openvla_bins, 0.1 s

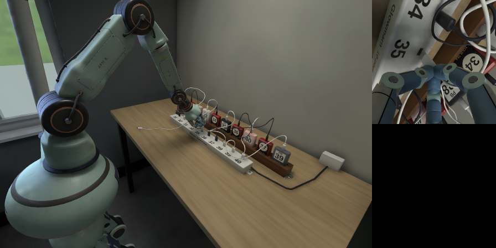R 86 -2 992, 51 54 67, 65 -75 11, 0, tips 0 -8 147, 7 3 147, -6 3 147. Base. Camera 556, 3 -88 -48

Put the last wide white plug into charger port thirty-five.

128 129 129 128 128 128 0 128 128 128 128 128 128 128 128 128 128 128 128
